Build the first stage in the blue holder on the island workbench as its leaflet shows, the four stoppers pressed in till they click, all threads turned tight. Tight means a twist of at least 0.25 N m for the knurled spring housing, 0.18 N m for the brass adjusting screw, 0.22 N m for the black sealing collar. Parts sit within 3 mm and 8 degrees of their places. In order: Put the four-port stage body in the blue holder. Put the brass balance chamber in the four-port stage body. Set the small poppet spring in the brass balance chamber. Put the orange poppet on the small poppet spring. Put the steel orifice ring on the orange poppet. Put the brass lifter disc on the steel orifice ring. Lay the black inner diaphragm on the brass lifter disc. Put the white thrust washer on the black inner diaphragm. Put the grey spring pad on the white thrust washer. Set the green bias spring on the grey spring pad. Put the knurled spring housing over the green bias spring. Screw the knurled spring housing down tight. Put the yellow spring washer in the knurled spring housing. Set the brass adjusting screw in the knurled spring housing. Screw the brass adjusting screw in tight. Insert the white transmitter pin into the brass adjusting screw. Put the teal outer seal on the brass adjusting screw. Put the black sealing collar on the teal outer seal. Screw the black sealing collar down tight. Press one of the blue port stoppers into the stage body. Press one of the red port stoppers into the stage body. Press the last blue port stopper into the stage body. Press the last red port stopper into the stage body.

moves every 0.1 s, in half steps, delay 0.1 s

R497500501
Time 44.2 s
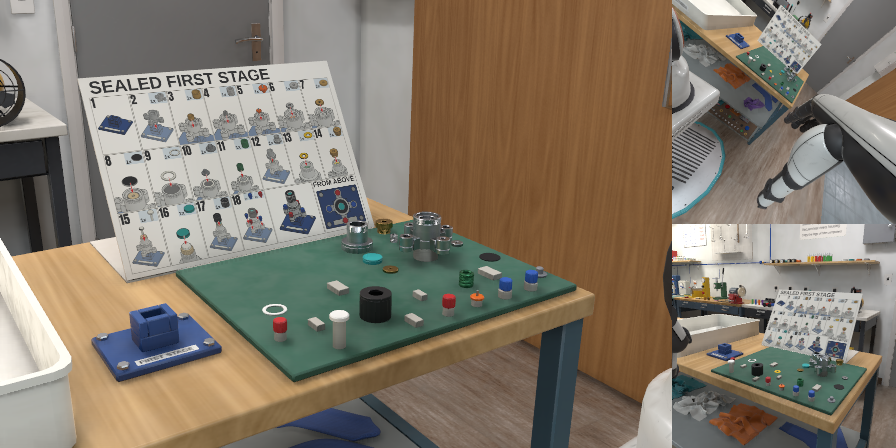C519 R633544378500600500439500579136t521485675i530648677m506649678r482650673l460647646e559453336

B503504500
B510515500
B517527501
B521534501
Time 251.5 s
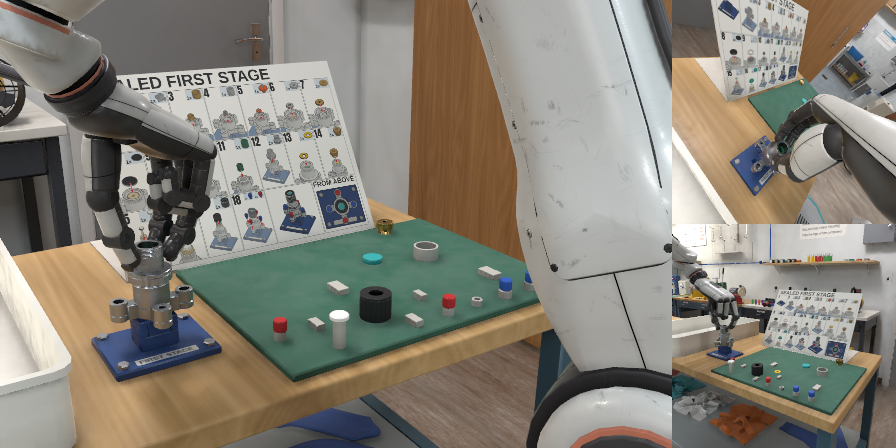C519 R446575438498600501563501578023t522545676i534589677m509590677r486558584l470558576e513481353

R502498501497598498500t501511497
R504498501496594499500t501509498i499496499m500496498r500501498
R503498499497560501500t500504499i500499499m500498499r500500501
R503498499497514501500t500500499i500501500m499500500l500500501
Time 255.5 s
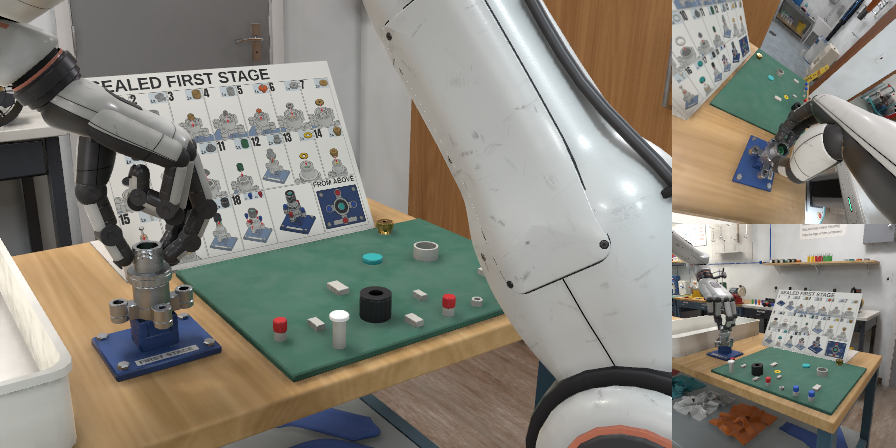C519 R446576439500600500587500549029t521541676i534591678m508592678r486560579l469560572e503487361

R502496497502406501500i500503500r500498509l501497507
R502496497502408501500t500498500r500499506l501498505
R504496498502408501500t500503500m501499500r500499510l501497509
R505496496502412504500t500505500i500496500m500495500r500499507
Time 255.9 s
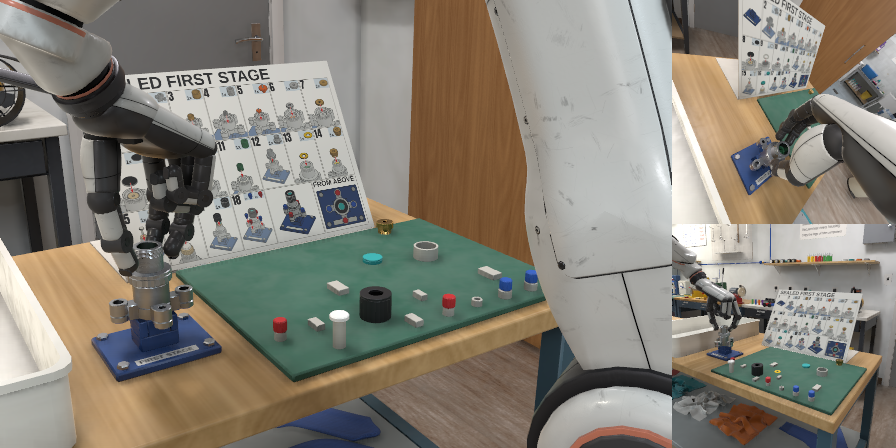C519 R446576439501600499534500594038t521537676i534596678m508596678r486558587l469557578e520478350

R504496498502418504500t500505500m500495500l501499505
R504496498502440504500t500504500i499496500m500495500
R503498499501466503500t501500500i499500500m500499500
R503498499501492503500t501508498i499497499m500496498r500500498l500500498
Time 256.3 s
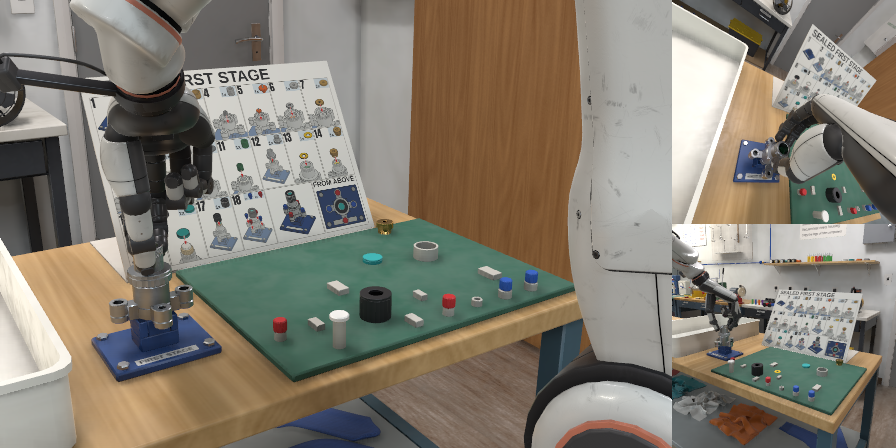C519 R446576438501600500476500597028t521542676i534592678m509591678r486557594l470555584e532475343

R503498499501510503500t502518495i499492498m500492496r500500496l501500496
R501498498501540503500t502522493i499490497m500490495r500500496
R500498500500568500500t501513496i499495498m500493497r500500496l501501496
R500498500500586500500t501515496i499493498m499490497r500500496l501501496
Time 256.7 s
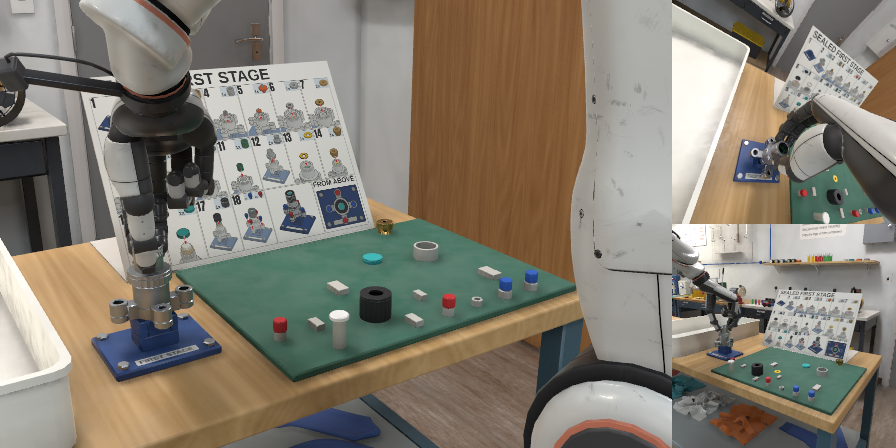C519 R446576438499600500484500599023t522545676i533590677m509590677r486557590l470555581e531475343

R502498501498590499500t502517495i499492498r500500496
R502498501498596499500t502520494i499490498m499489496r500501496l500501497
R502498501499596497500t502519494i499491498m500490496r500501496l500501497
R502498501498598496500t501517495i499493498m500491497r499501496l500501497
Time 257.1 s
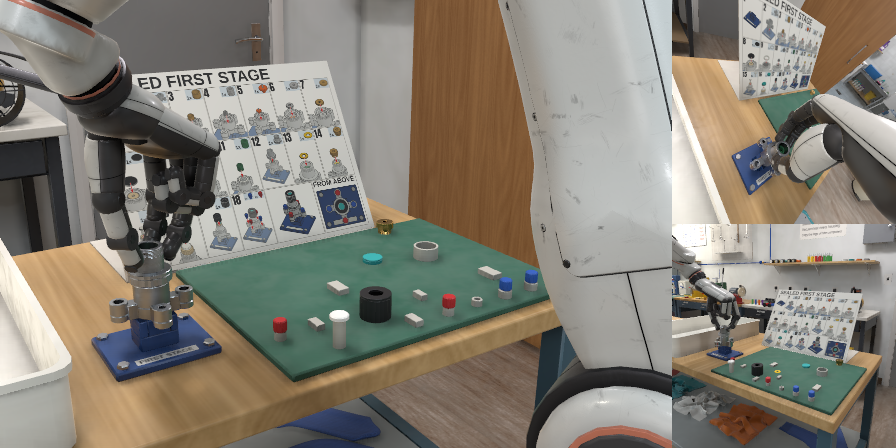C519 R446576438498600500549500587023t522545676i534589677m508589677r486557586l470557577e518479351

R502498501497598498500t501515496i499494498m500492497r499501496l500501497
R502498501496596499500t501514496i499495498m500493497r499501497
R503498499497592501500t501511497i499496499m500494498l500501499
R503500499497560501500t500505499i500498500m500497499r500500501
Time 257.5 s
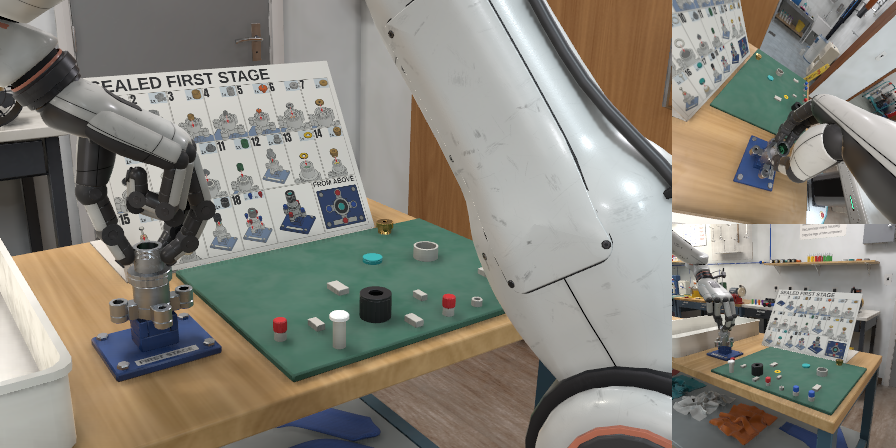C519 R446576439499600501595500532023t522545676i534589677m509590678r486558581l469558573e500490364

R503498499497514501500t500500499i500500501m499500500l500499501
R504498498498464499500t500499500i500501500m500501500
R504498498498426499500t500499500i500502500m500502500l501499501
R502498497500408500500t500499500i500503499m500503500
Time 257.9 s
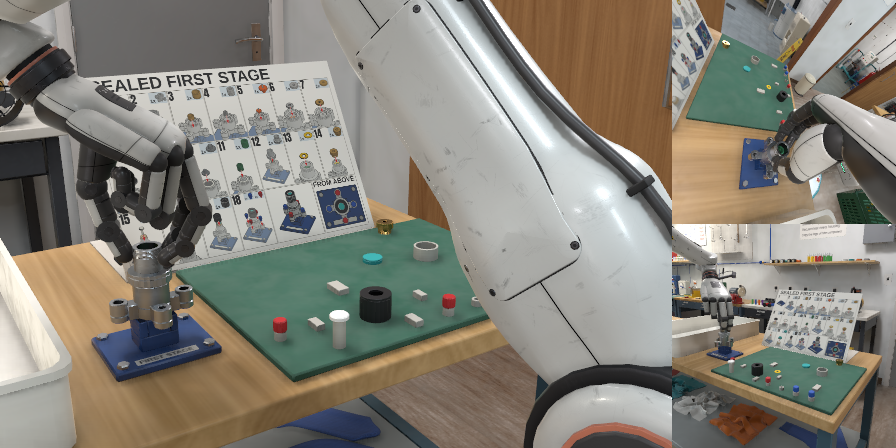C519 R446576439500600501598500518026t522542676i534590678m508590678r486558582l469558574e497493367

R503498499502406501500t500497500i500504500m500504500
R502496497502408501500t500497500i500503500
R502496497502406501500t500497500i500502500m500503500r500499503l500499502
R502496497502406501500t500498500i500501500r500497504
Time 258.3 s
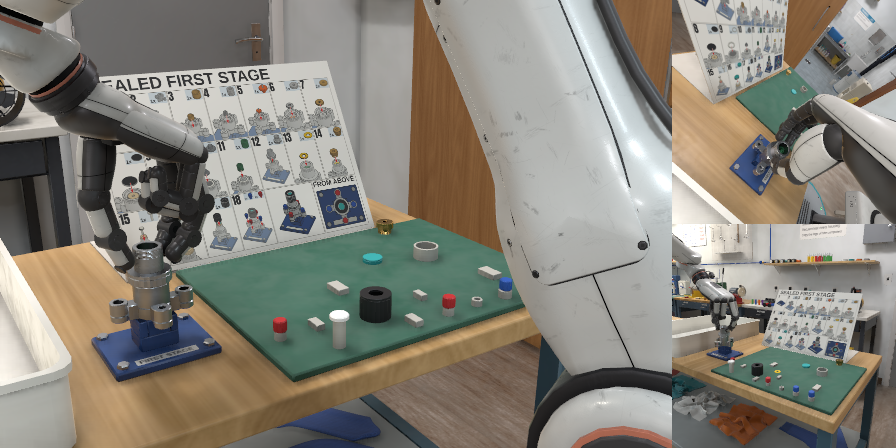C519 R446576438500600499558500582034t522539676i534594678m509595678r486558582l469557574e516480352

R504498498503406502500t500501500i500500501m500498500r500499511l501498510
R504496498503412502500t500504500i500497500m500495500
R504496498502418504500i500496500
R503496499502440504500i500495500m500496500r500501502
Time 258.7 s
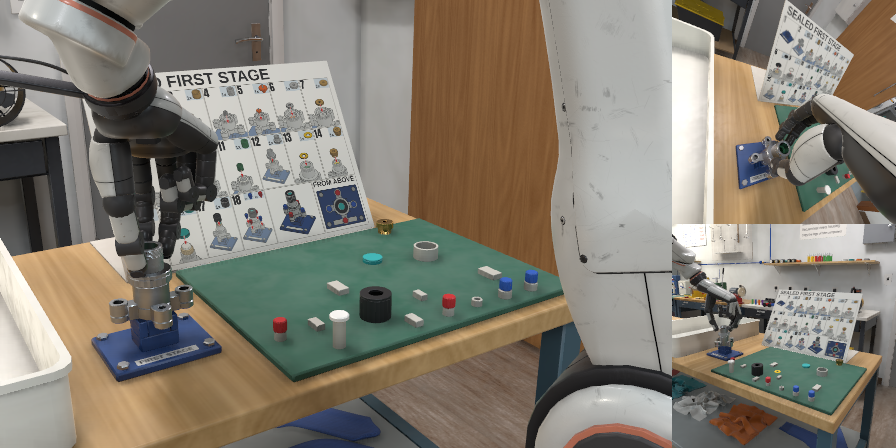C519 R446576438501600500501500600032t522540676i534594678m509593678r486556592l470555583e527476346

R504496501502466504500t500499500i499500500m500499500
R503498499501492503500t500508498i499497499m500495498r500501498l500501498
R503498499499512502500t501518495i498492497m500491496r500500496l501500496
R501498498499540502500t502522493i499490497m500489495r500500496l501501496
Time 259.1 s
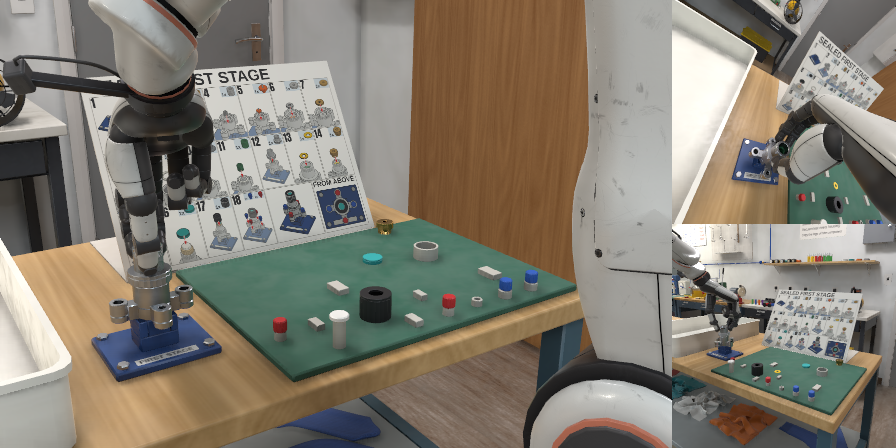C519 R446576438500600500472500596027t522543676i533591678m509591678r486557593l470555584e533475343

R500498500500566500500t502519494r500500496l501501496
R500498500500584500500t502520494i499490497m499488495r500500496l501501496
R500496500500592500500t502519494i498491497m499489496r500500496
R502496501498594499500t502520494i498490497m499488496r500501496l500501497
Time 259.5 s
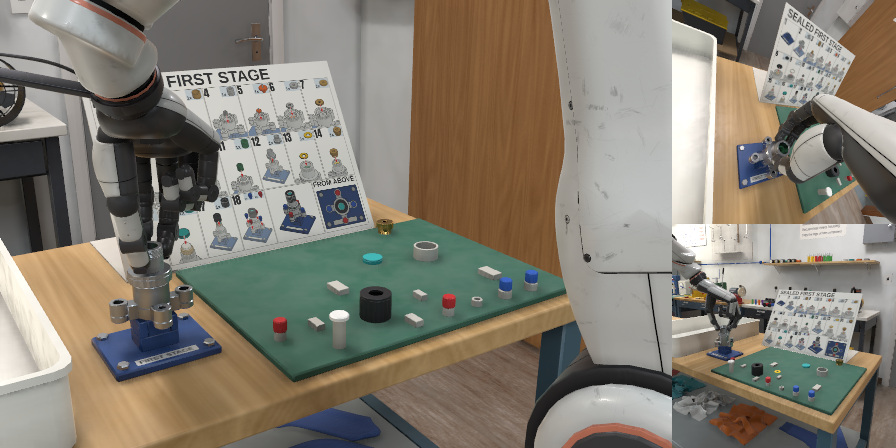C519 R446576438499600500516500599023t521545675i534589677m509590677r486557588l470557579e525476346

R502498501499594497500t502519494m500489496r500501496l500501497
R502498501497596498500t502518495i498491498r499501496l500501497
R502498501497596498500t502517495m500491497r499501496l500501497
R502498501497598498500t502516496i499492498
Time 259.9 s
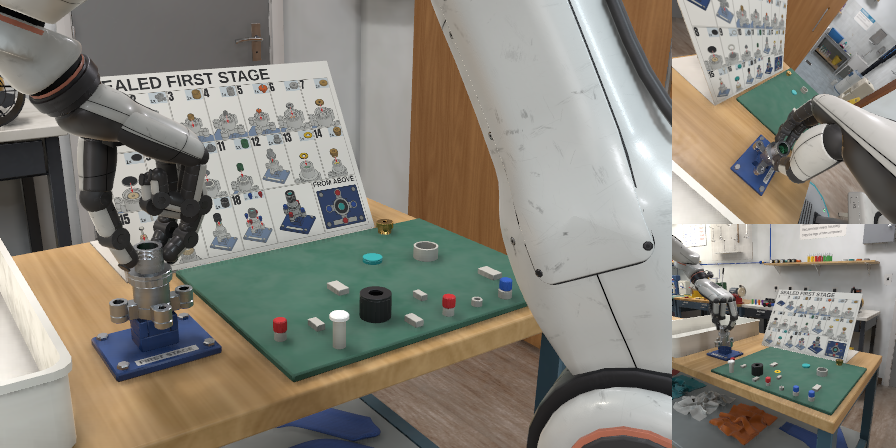C519 R446576438499600501577500564023t521545675i534589677m508589677r486558583l470558575e508483357

R503498499497594501500t502513496i499494498m500493497r500501499l500501499
R503498499497560501500t501506499i500497499m500497499
R503498499497514501500t500499500i499500500m500500499r500500501l500499501
R504498498498464499500i500501500m500501500
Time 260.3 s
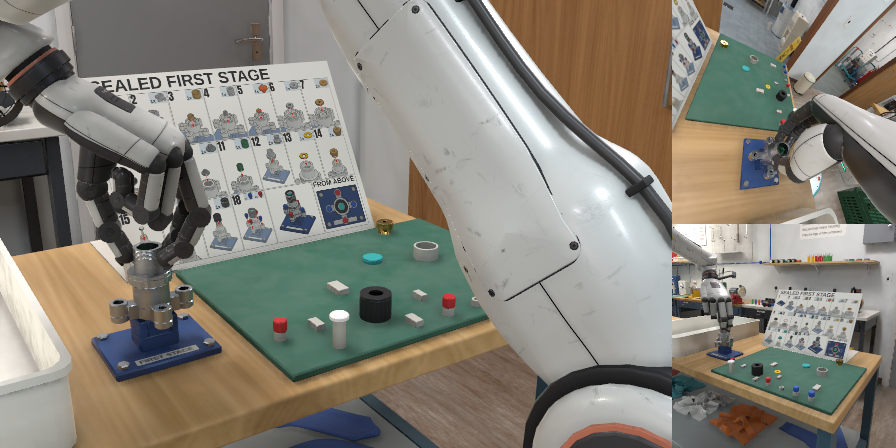C519 R446576439500600501600500507024t522544676i534589678m508590678r486559581l469559573e496495369

R504498498498426499500t500499500i500502500m500502500
R502498497500410500500t499499500i500503500m500503500
R502496497502406501500t499497500i500504500m500504500l501500500
R502496497502406501500t499497499
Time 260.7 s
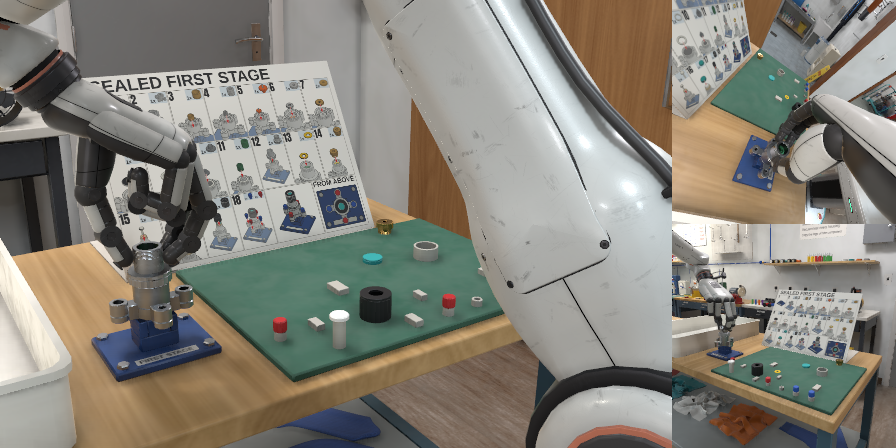C519 R446576439500600500587500550028t522542676i534591678m508592678r486558582l469558574e503487361

R504496498502406501500t500497500m500502500r500499503l501500502
R504498498502408501500t500498500i500501500m500502500l500499502
R504498498503408502500t500500501i500499500m501499500r500499512l501498511
R502496497503412502500t500503500i500496500m501496500r500500510
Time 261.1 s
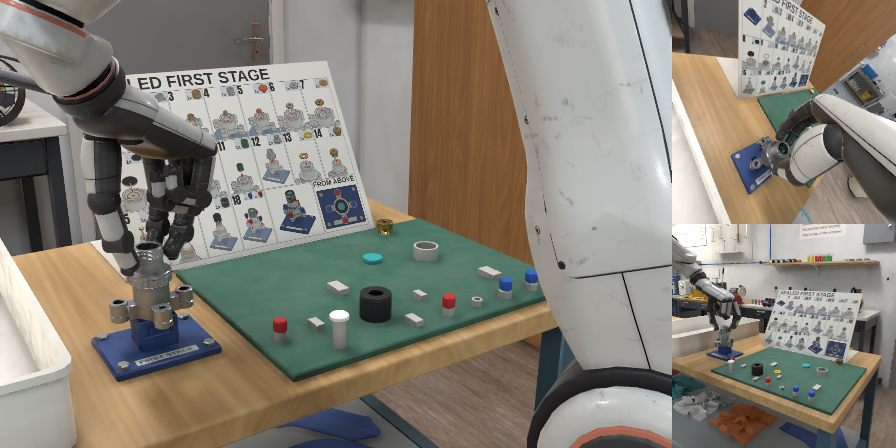C519 R446576438501600499534501594035t521538676i534595678m508595678r486557584l469558575e520478350

R504496498501418503500t500504500
R503496499501440503500t500504500i500496500m500496500
R503496499502466504500m500501500
R501496498502484504500t501503499m499498499r500500499l500500499
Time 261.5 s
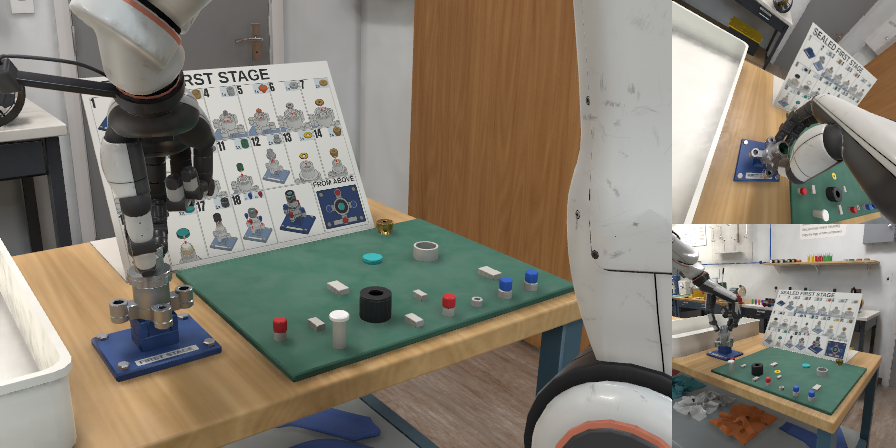C519 R446576438501600499477501597028t521542676i534591678m509592678r486557594l470556585e531475343

R503498499t501512496i499495498m499493497r500500496l500500496
Rt502517495i499492498m499490497l501500496
Rt502517495i499492497r500500496l501501496
Rt502518495i499492498m500490497r500500496l501501496
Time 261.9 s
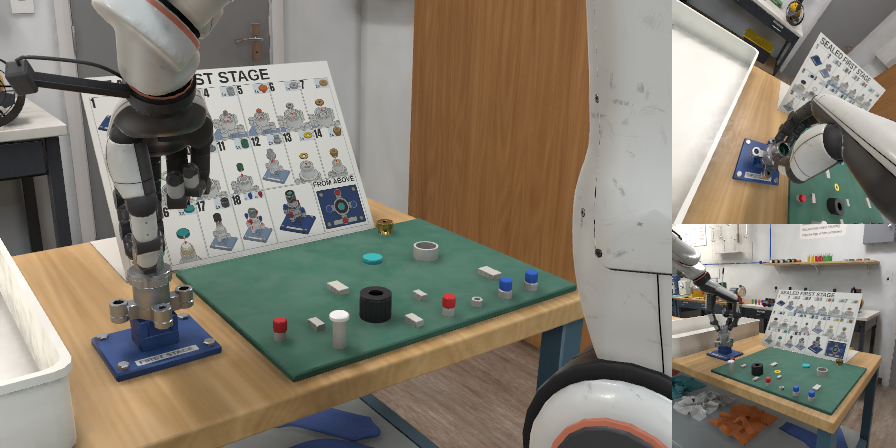C519 R446576438500600500470500595023t522545675i534589677m508591677r486557591l470556582e533475342

R502498501500508500500t501519494i498491497m500489496r500500496
R502498501500516500500t501519495i498491498r500501496l500501497
R503498499500540500500t501518495i498492498m500490497r500501496l500501497
R503498499500566500500t501517495m500491497r499501496l500501497
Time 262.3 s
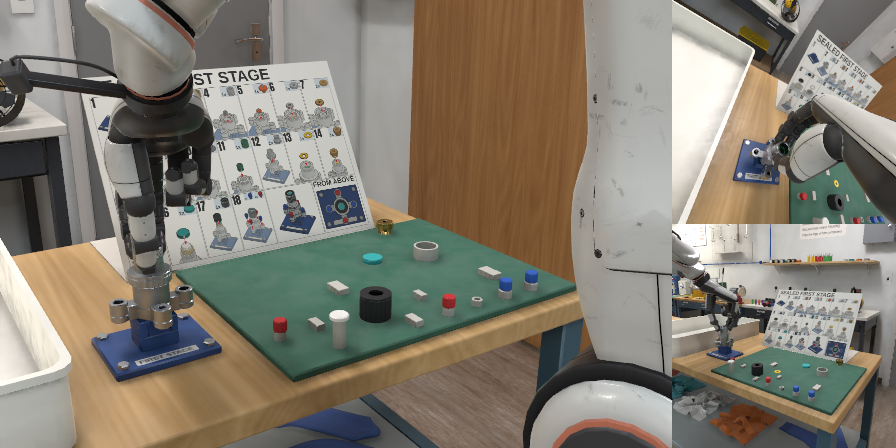C519 R446576438500600500479500598023t521545676i533588677m509590677r486558585l470557577e531475343

R502500501498584499500t501515496i499493498r499501496l500501497
R502500501498592499500t501512497i499494498m500492497l500501497
R502500501498594499500t500511497m500493497r500502498l500501498
R503500499498594499500t500510498i499496499r500502498
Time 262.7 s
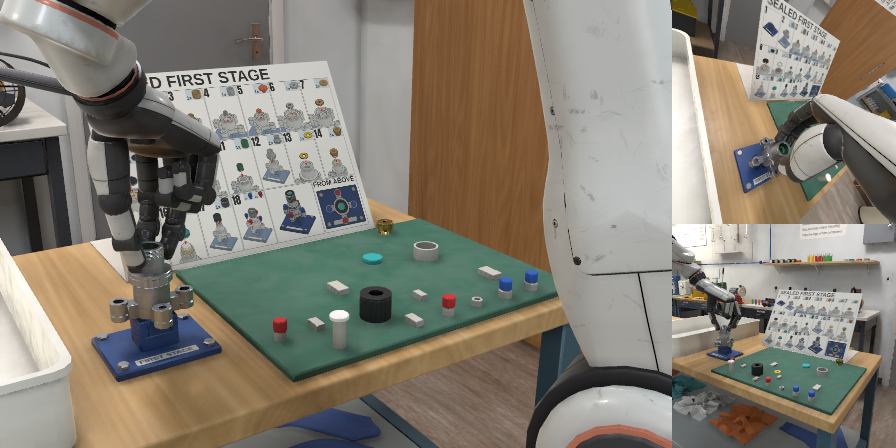C519 R446576439499600500533500594023t521545676i534588678m509591678r486558581l469559573e521477349

R503500499497596498500t500509498m499494498
R503500499497598498500r499502499
R503500499497598498500t500508497i499497499m500495498
R504500498496594499500t500507498i500498499m500496498
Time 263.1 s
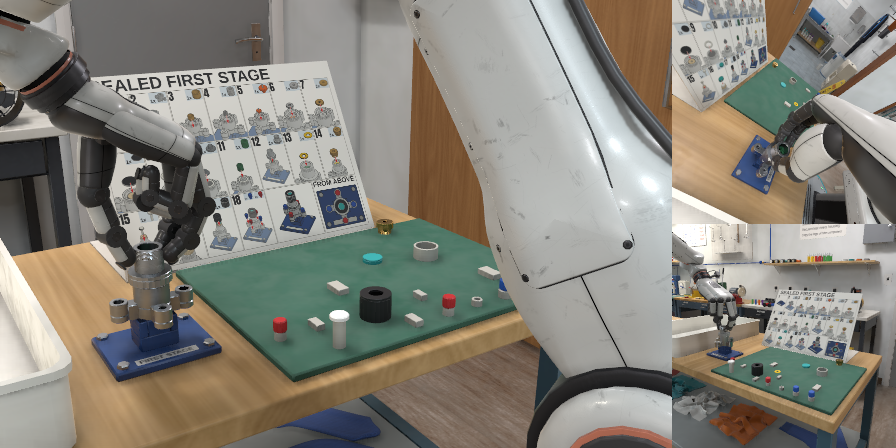C519 R446576439499600502591500541024t521544676i533588678m509590678r486561580l469559572e500490364

R501500498496560499500t500503499i500499499m500498499r500499500
R501500498497514501500t500500501i500501500m499500500
R504500498498464499500t500499500m500501500
R504498498498426499500t500498500i500502500m500502500
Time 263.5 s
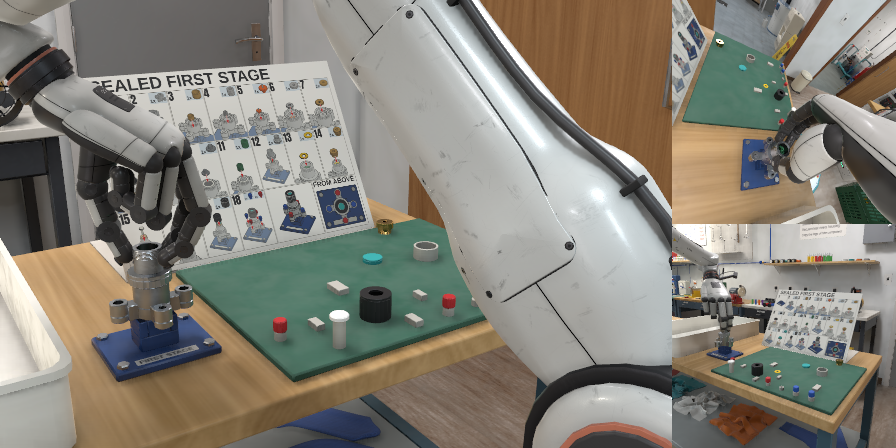C519 R446576439500600501600500507025t521543676i534589677m509591678r486560580l469559572e495495369

R502498497500408500500t500498499i500502500m500503500
R502498497502404501500t500496500i500505500m500505500l500500501
R502498497502404501500t500496500r500500505l500500504
R502496497502406501500i500504500r500498505l501497507
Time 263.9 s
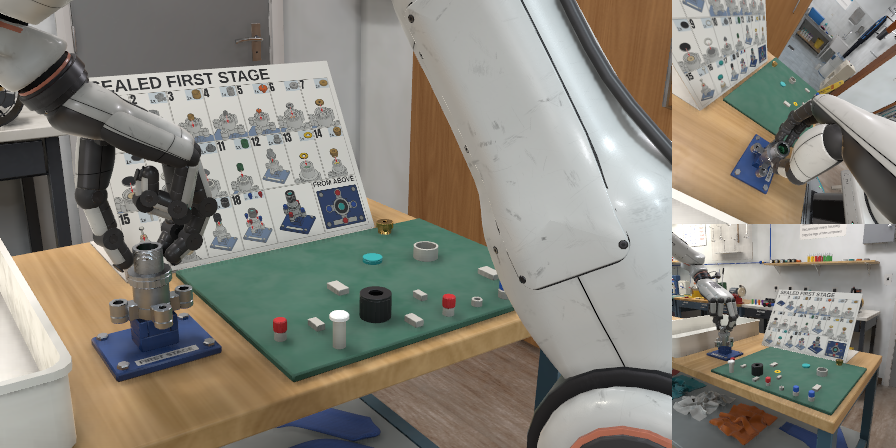C519 R446576439500600500577500564032t521540676i534592678m508594678r486560580l469559573e507484358

R502496497502406501500r500498510l501498504
R502496497502406501500t500502500i500500501m500499500r500498510l501497508
R504496498501412503500t500505500i500497500m500496500
R504496498502420504500t500504500i500496500l501499505
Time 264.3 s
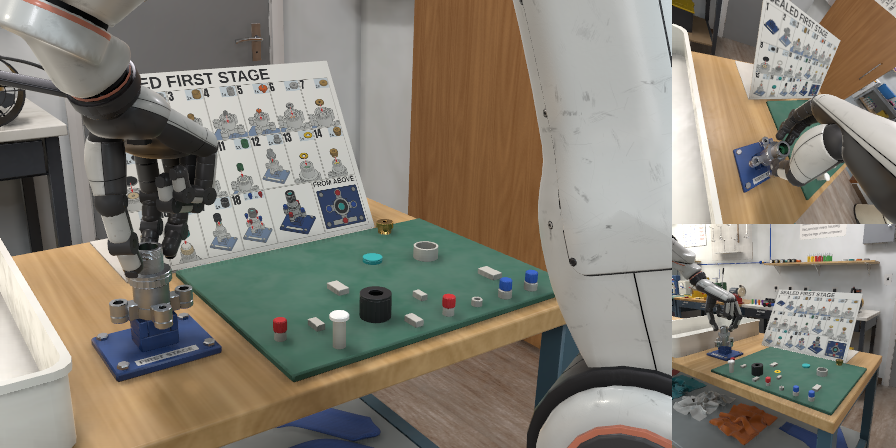C519 R446576438501600499517500599037t521537676i534596678m509596678r486557590l469556580e524477348

R504496498502440504500t500504500i500495500m500496500
R503496499502464504500t500503500i500496500m500496500
R503498499501490503500t501506499m500497499r500500499l500500499
R503500499501510503500t501515496i499494498m500493497r500500496l501501497
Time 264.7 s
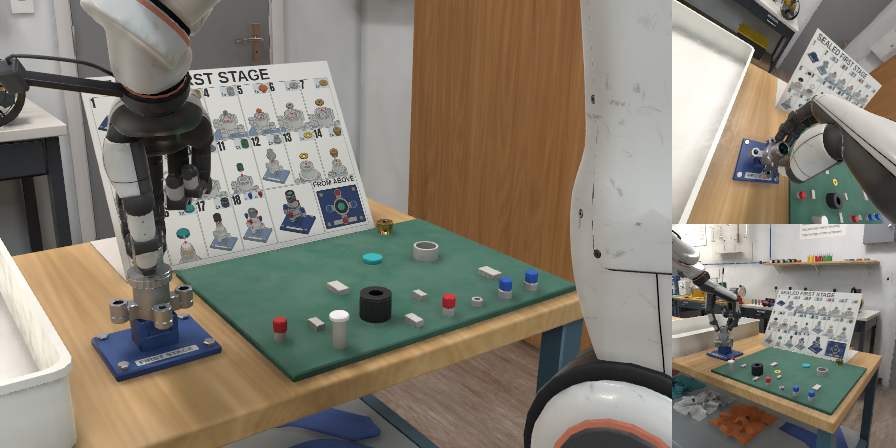C519 R446576438501600500472500596027t521543676i534590678m509592678r486557594l470555584e532475343

R501498498501540503500t502520494i498492497m500491496l501501496
R500498500500568500500t502517495m500492497r500500496l501501496
R500498500500584500500t502517495i499491498m500490497r500500496l501501496
R502498501500590500500i499492498r500500496
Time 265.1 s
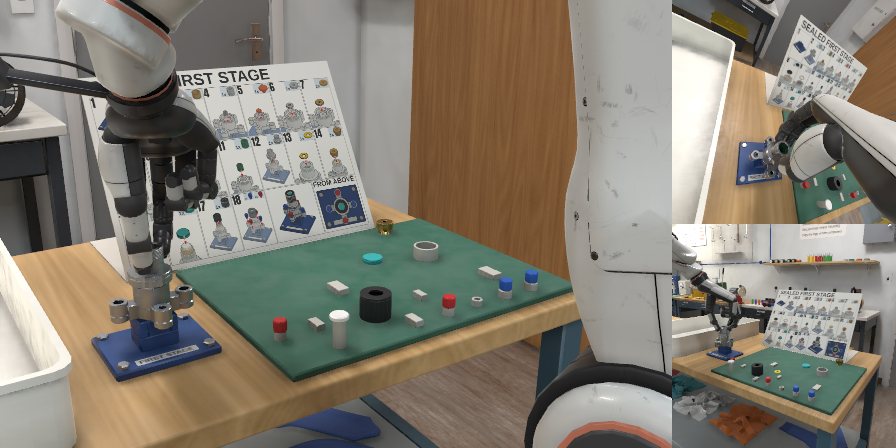C519 R446576438499600500500500600023t521545676i533589677m509591677r486557590l470556580e529475345

R502498501498596499500t502516496r500501496l500501497
R502498501498596496500t501515496i499494498m499492497r500501496l500501497
R500500500497596498500t501513496i499495498m499493497r500501496l500501497
R502500501497596498500t501511497i499496499m500494498r500501496l500501497
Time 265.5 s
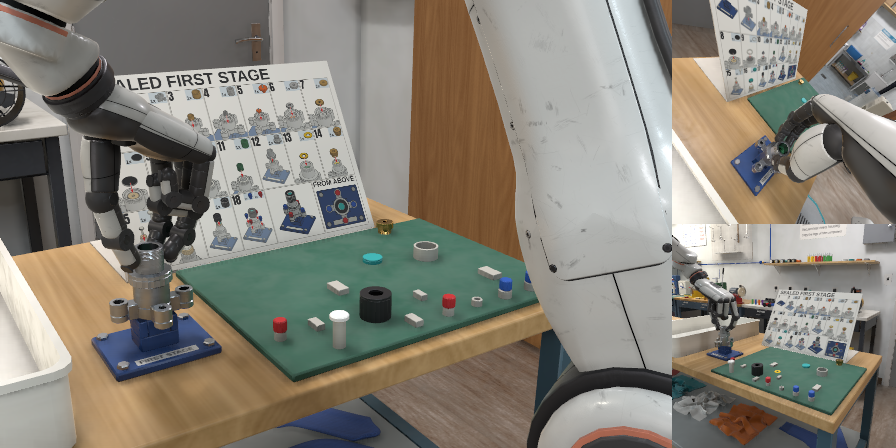C519 R446576438499600501571500571023t521545676i534589678m509590678r486558584l470558576e508483357

R504498501497598498500t501510497m500495498r500501497l500501497
R503500499497596501500t501508498i499497499m500496498
R501500498497560501500t500504499i500499499m500498499r500500501l500500501
R503500499497514501500t499500500i500500499m499500500
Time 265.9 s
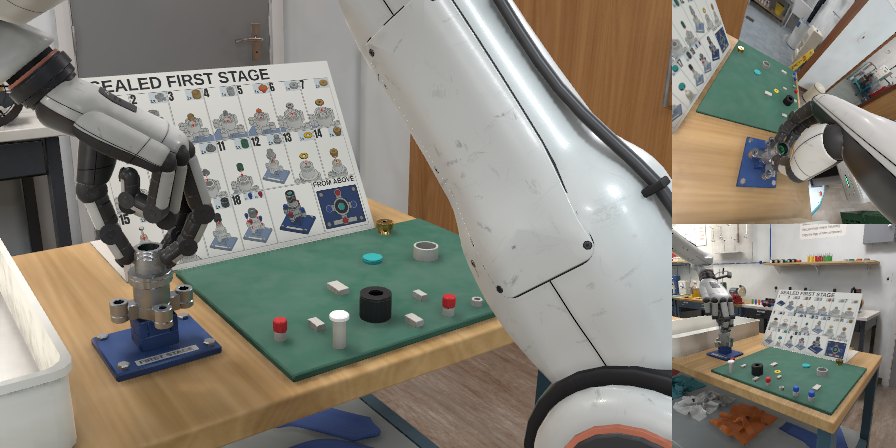C519 R446576439499600502600501509024t521544676i534589678m509590677r486559581l469559572e496495369

R504498498498464499500t500499500i500501500m500501500
R502498497498428499500t500499500i500502500m500502500
R502498497500410500500t500498500i500503501m500503500
R504498498500404500500t500496500i500504500m500504500
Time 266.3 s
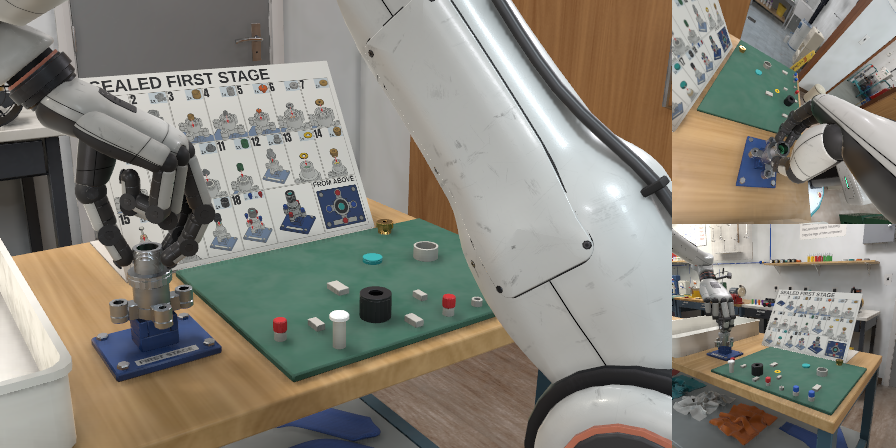C519 R446576439500600500594500533028t521542676i534591677m509592678r486559582l469559574e499490364

R502496497502402501500i500503500
R502496497502406501500t500497500r500499503l501498503
R502496497502408501500t500498500i500501500m500501500r500497505
R504498498503408502500t500502500m500499500r500499511l501497510
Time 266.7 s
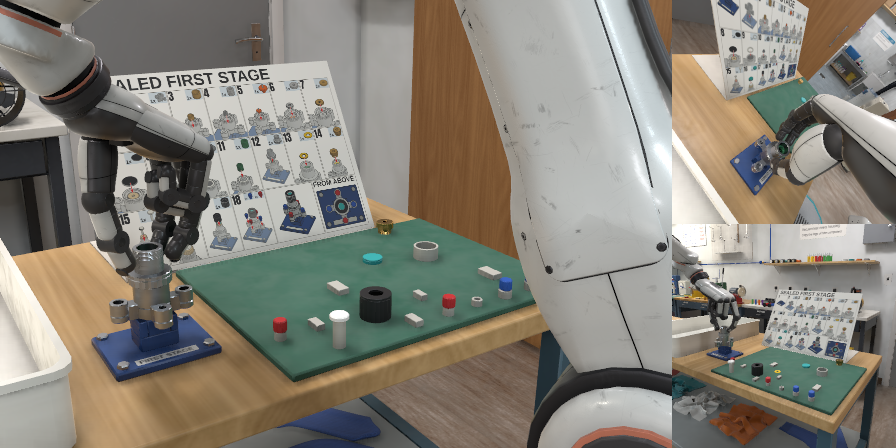C519 R446576438501600499543500590035t521538676i534595677m509596678r486558584l469558576e519478350

R504496498502410504500t500505500i500497500m500496500
R504496498502418504500
R503496499502440504500t500504500m500496500
R503496499502464504500i500497500m500501500
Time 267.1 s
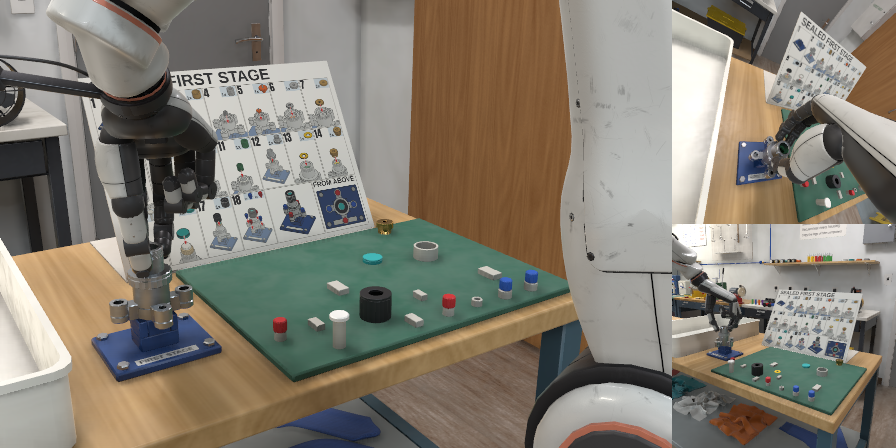C519 R446576438501600500481501598028t521543676i534592677m509592678r486557594l470555585e532475343

R501496498501490503500i499500500m500499499
R501498498502512501500t501513496i499495498m500493497r500500497l500501497
R500498500500540500500t502524492i498490497m500488496r500500496l501500496
R502498501499566502500t503524492i499489497m500487496r500500496l501501496
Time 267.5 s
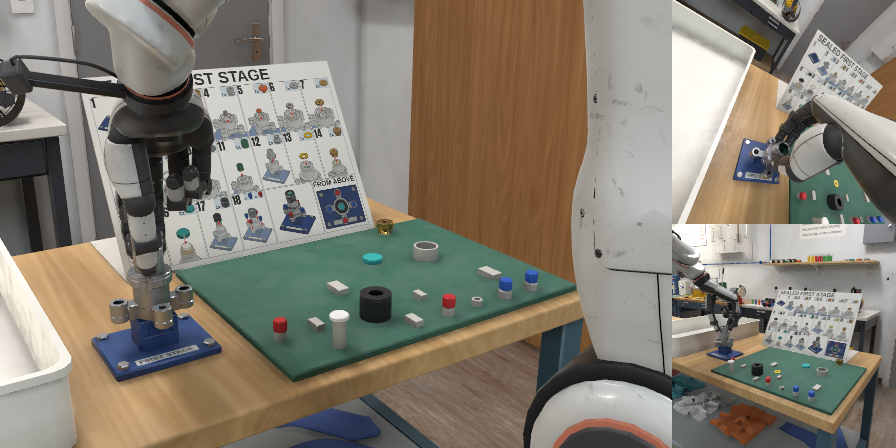C519 R446576438500600500479500598024t521546676i533590677m509592677r486557592l470556583e531475344

R502498501500584500500r499500496l501501496
R502498501500592500500t502522493r499500496
R500498500498594499500t502520494i498492498r500500496l500501497
R502498501497596498500t501519494m499490496r500501496l500501497
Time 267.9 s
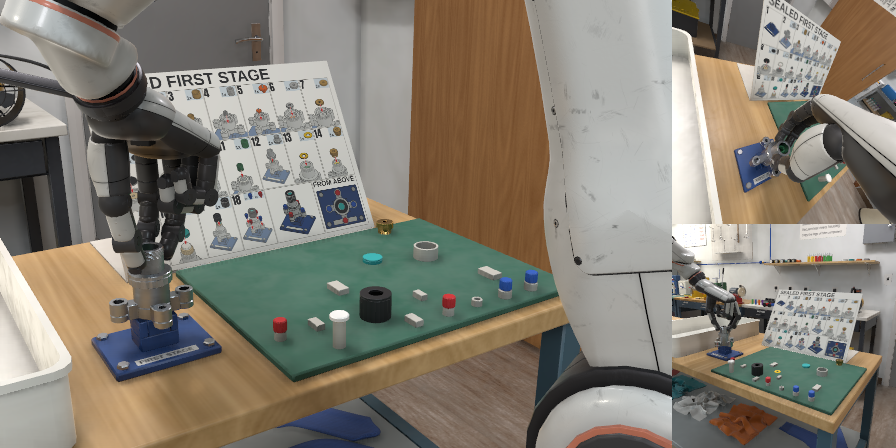C519 R446576438498600501532500595023t522546676i534589677m509591677r486557588l470557579e522477349

R502500501497598498500t501517495i499494499r500501496l500501497
R503500499497596498500t501515496m499492497r500501496l500501497
R503500499497596498500t501514496i499495498r500501496l500501497
R503500499496594499500t501511497i499496499m500494498r500501498
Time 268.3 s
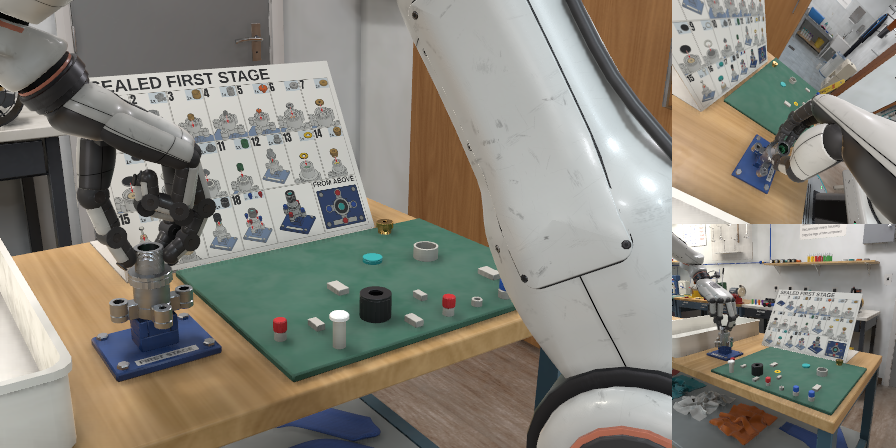C519 R446576439499600501587500549023t522546676i534589678m508591677r486558583l469558575e504487360

R503500499497558501500t500505499i500498500m500498499r500500501l500500501
R503500499497514501500t500500499i500500501m500501500
R504500498498464499500t500499500i500501500
R502500497498426499500t500499500i500502500m500502500r500500501
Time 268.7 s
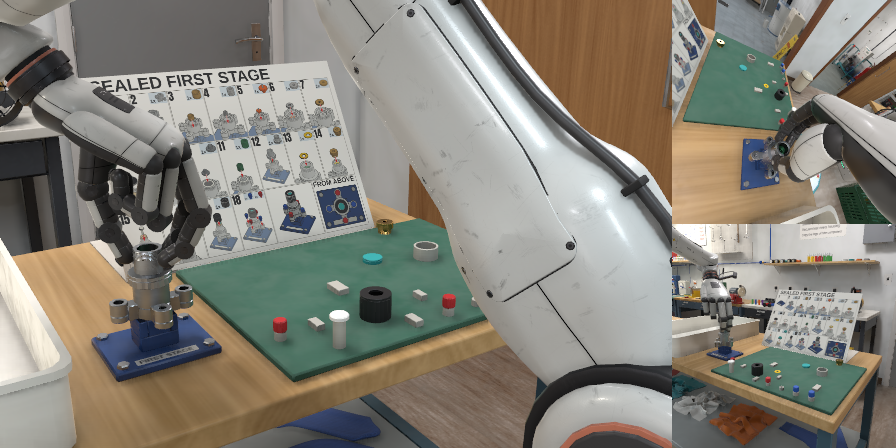C519 R446576439500600501600500508025t522544676i534590678m508591677r486558582l469559574e496495369

R503498495500410500500t499499500i500503500m500503500
R504496498500406500500t500497500i500504500m500504500
R501496498500406500500t500497500m500502500
R501496498502404501500
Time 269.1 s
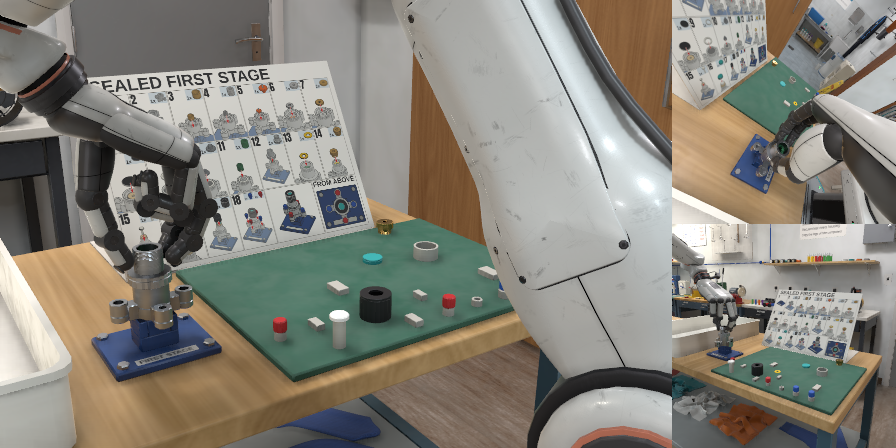C519 R446576438500600500577500564031t522542676i534593678m508594677r486558583l469559575e507484358

R502496497503404502500t500497500r500499503l501498504
R505496496502408504500t499501500i500499500m501499500r500499511l501497510
R504498498501412503500t499504500i500495500m501496500
R504496498502418501500
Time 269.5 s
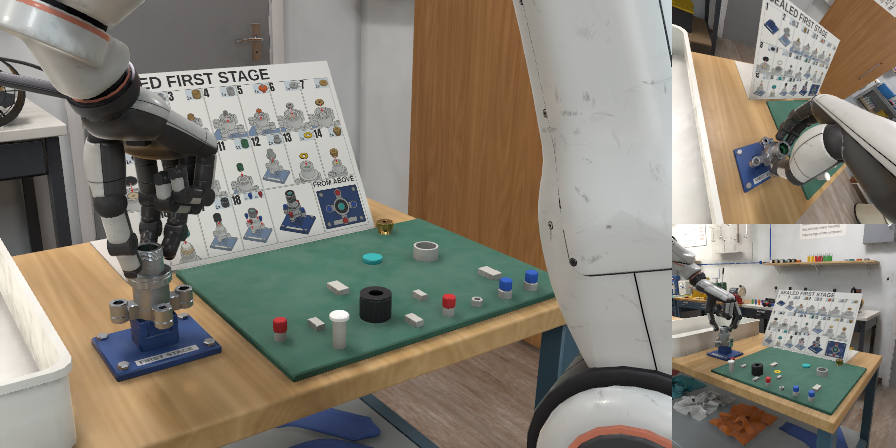C519 R446576438501600499510501600034t521539676i534594678m509595677r486557590l470556582e527476346

R503496499503440502500t500504500i500495500m500496500
R503496499502464504500t500503500i500496500m500501500
R503498499501484503500t500502500i500498500m500499500
R503498499501496503500t502516495i498492497m499492497r500500497l500500498
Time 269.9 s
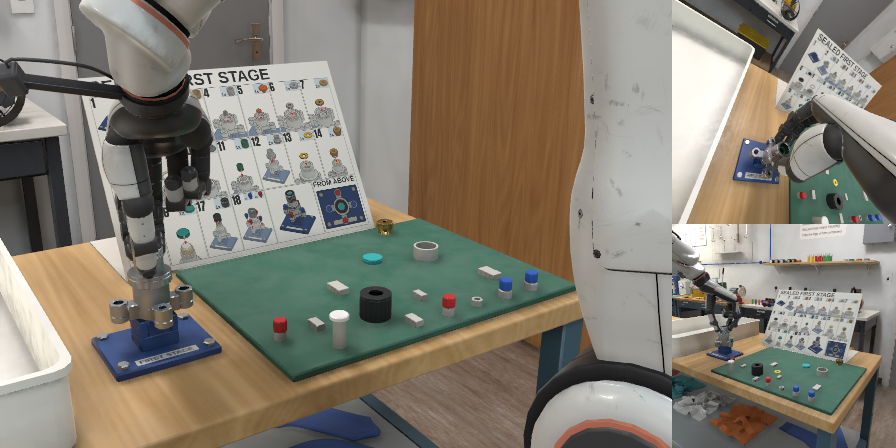C519 R446576438501600500472500596026t521543676i534589678m509592678r486557594l470556585e532475343

Rt503529490i497486495m499485495r500500496l501500496
Rt502523492i498489496m499489495r500500496l501501496
Rt502520494m500490496r499500496l501501496
R502496501500506500500t501519494i499490497r499500496l501501496
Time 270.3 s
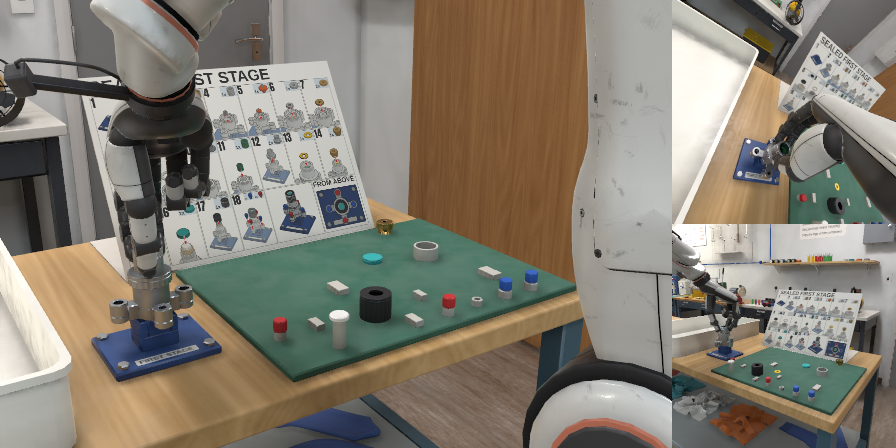C519 R446576438500600500470500595022t522546676i533588677m508591677r486557590l470556581e533475343

R502496501500516500500m500490497r500500496
R503496499500534500500r500501496l500501497
R503496499500554500500r500501496l500501497
R502498501500570500500t502522493i498489497m499489496r500501496l500501497
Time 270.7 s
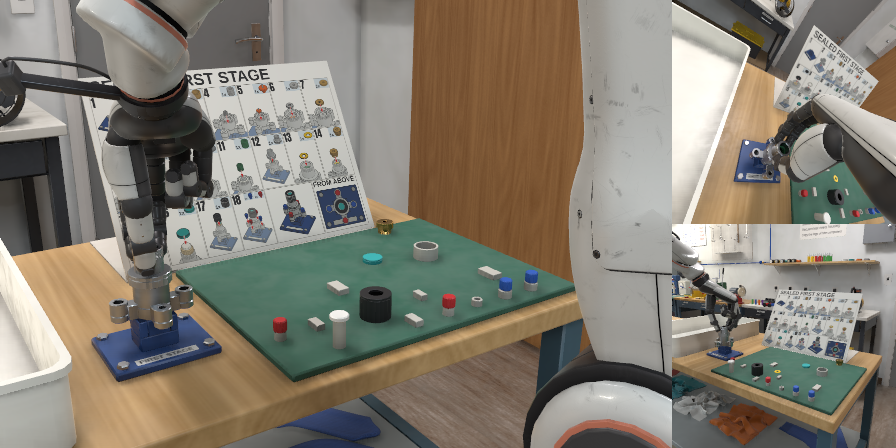C519 R446576438500600500488500599022t521546676i534588678m509591678r486558585l470558576e529475344

R502498501500578500500t502524492i498488496m499488495r500501497l500501497
R503498499498578499500m500487495r500501497
R501498498498580499500t502523492m500488495r499502498l500501498
R501498498497580498500i497489497
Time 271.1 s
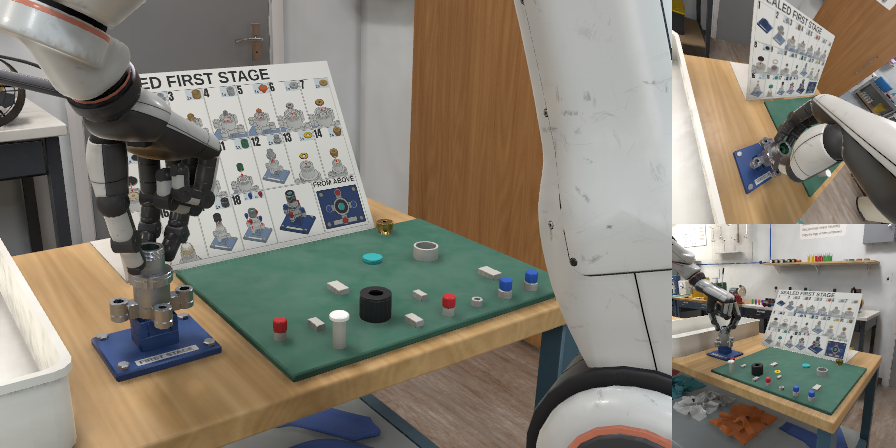C519 R446576438499600501537500593022t521546676i534587677m508591678r486559581l469559573e520478349

R503498499497580498500t502522493r499502499
R503498499498580499500
R503498499498582499500
R503498499496580499500t502521494i498490497m500489496
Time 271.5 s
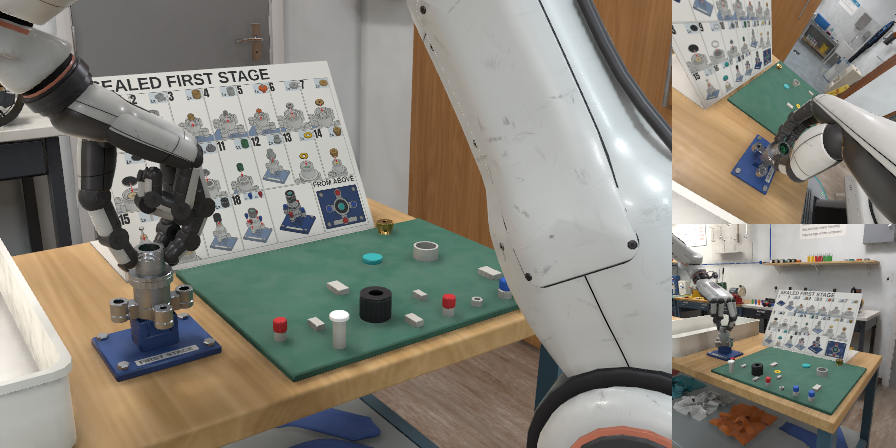C519 R446576439499600502584500555022t521546676i534588678m509591678r485560579l469559572e505485359

R503498499496578499500t502520494
R503498499497552501500m500490496
R503500499497522501500t502519494i498491497
Rt502518494
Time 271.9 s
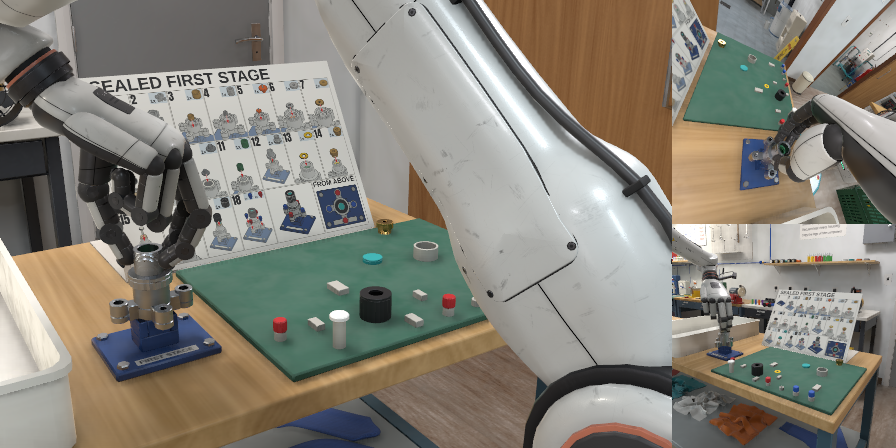C519 R446576439500600501600500505022t521545676i534588678m509591678r485560579l469559572e495495369

Rt501516495i499492497m500492497
Rt501514496i499493498m500493497
R502498497500494500500t500506499i499497499m500497499
R502498497500488500500t500499500i499500500m500501500
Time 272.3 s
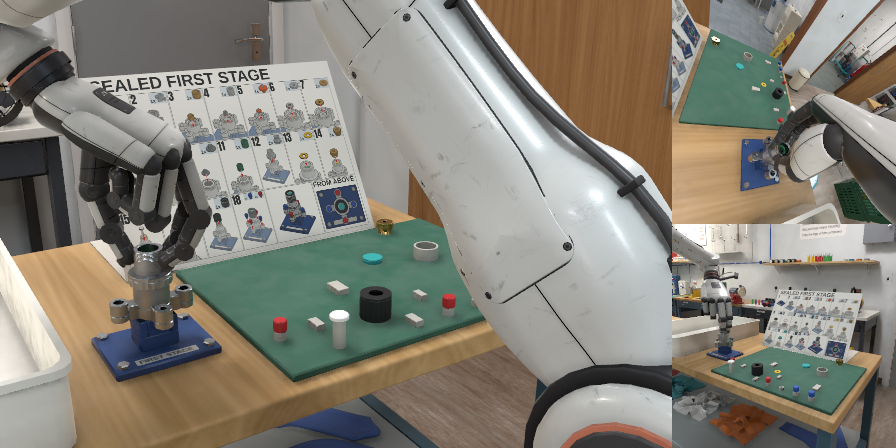C519 R446576439500600500600500504023t521545676i534588678m509591678r485560579l469559572e495496370

R502498497500460500500i500501500
R503498499500426500500t499499500i500502500m500502500
R502496497500408500500t499499500i500502500m500503500
R502496497502404501500t499496500i500505500m500505500r500500501l500500501
